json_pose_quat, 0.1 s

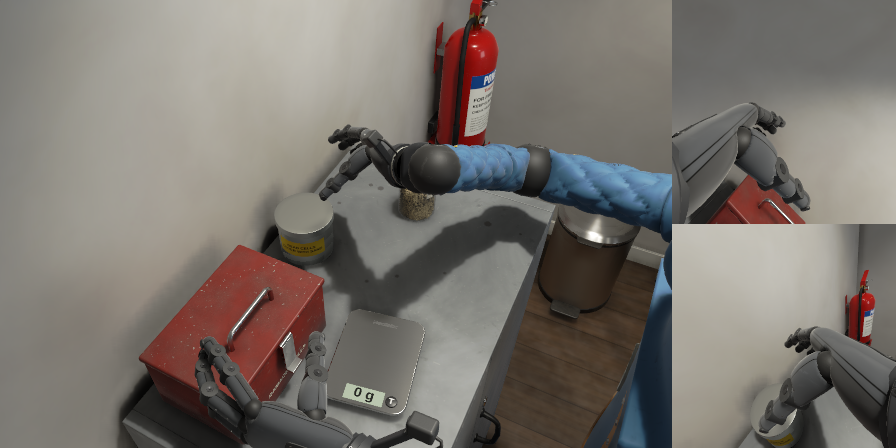R 668 -131 1093, 75 27 -60, 35 -94 3, 96, tips 16 -11 122, 30 111 118, 6 117 116, -20 122 111. L 526 258 1188, 72 -69 1, -67 -70 -27, 96, tips 17 13 122, 29 -106 124, 6 -107 125, -18 -107 121. Camera 264 522 1732, 37 -60 -71, -87 -48 -5
{"right": {"position": [0.668, -0.131, 1.093], "rotation": [0.069, -0.880, -0.166, -0.440], "gripper": 0.096, "thumb": [0.016, -0.011, 0.122], "index": [0.030, 0.111, 0.118], "middle": [0.006, 0.117, 0.116], "ring": [-0.020, 0.122, 0.111]}, "left": {"position": [0.526, 0.258, 1.188], "rotation": [0.175, 0.612, -0.349, 0.688], "gripper": 0.096, "thumb": [0.017, 0.013, 0.122], "index": [0.029, -0.106, 0.124], "middle": [0.006, -0.107, 0.125], "ring": [-0.018, -0.107, 0.121]}}

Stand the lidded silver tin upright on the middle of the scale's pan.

{"right": {"position": [0.688, -0.113, 1.049], "rotation": [0.035, -0.911, -0.147, -0.383], "thumb": [0.017, -0.028, 0.115], "index": [0.031, 0.121, 0.114], "middle": [0.006, 0.122, 0.115], "ring": [-0.020, 0.123, 0.111]}, "left": {"position": [0.526, 0.259, 1.188]}}
